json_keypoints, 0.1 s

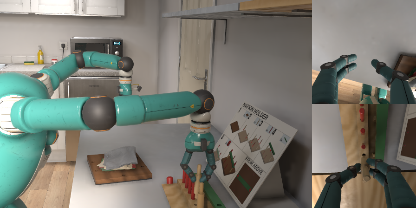R 621 -388 112, 0 -1 -100, 100 -2 0, 8, tips 0 -14 144, 12 14 146, -12 9 145. L 471 290 144, -1 0 -100, 26 -97 -1, 34, tips 0 26 146, 12 -25 147, -12 -25 146. Base. Camera 295 -1336 559, 19 96 -22, 98 -19 3
{"right": {"points": [620.8, -387.5, 232.3, 607.2, -387.9, 112.3, 635.2, -388.4, 112.4], "thumb": [0.0, -13.5, 144.4], "index": [11.5, 13.7, 146.4], "middle": [-11.5, 9.4, 145.0]}, "left": {"points": [472.4, 289.2, 264.1, 478.2, 263.5, 144.0, 464.2, 315.5, 144.2], "thumb": [0.0, 26.0, 145.5], "index": [11.5, -24.9, 146.7], "middle": [-11.5, -25.0, 146.3]}, "base": [0.0, 0.0, 0.000]}

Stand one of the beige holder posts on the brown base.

{"right": {"points": [620.9, -387.7, 262.1, 611.3, -388.3, 142.1, 631.3, -388.6, 142.1], "thumb": [0.0, 5.8, 134.6], "index": [11.5, -5.1, 138.5], "middle": [-11.5, -1.2, 140.2]}, "left": {"points": [472.4, 289.5, 264.1, 478.3, 263.7, 144.0, 464.2, 315.9, 144.3], "thumb": [0.0, 26.3, 145.3], "index": [11.5, -24.7, 146.8], "middle": [-11.5, -25.2, 146.2]}}
